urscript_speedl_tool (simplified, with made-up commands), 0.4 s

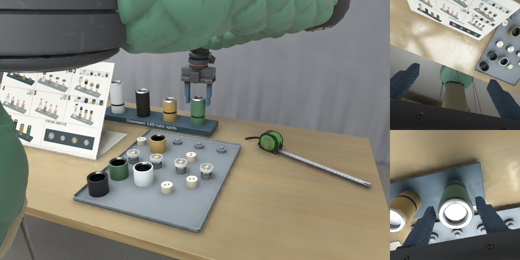R 17 400 1091, 0 100 0, 95 0 -32, 64. L -440 29 852, 0 100 0, 99 0 -16, 110. Camera 511, 1 43 90, 100 -1 0

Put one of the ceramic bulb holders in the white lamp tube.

right: speedl(in_tool([-0.009, -0.006, -0.071, 0.00, -0.01, -0.09]), a=5)
right: rq_move(106)
left: speedl(in_tool([0.001, 0.001, 0.000, 0.00, 0.00, 0.00]), a=5)
left: rq_move(0)
